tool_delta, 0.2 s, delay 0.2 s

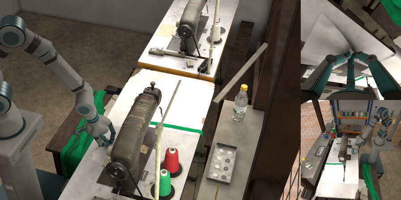R -189 1433 1330, 30 95 9, 21 -15 97, 1, tips 0 -9 179, 10 7 180, -8 5 181. Camera 1454, 1 66 75, 100 -1 0

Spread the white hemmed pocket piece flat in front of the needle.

R505499503500501500499t500510494i486491492m514492491
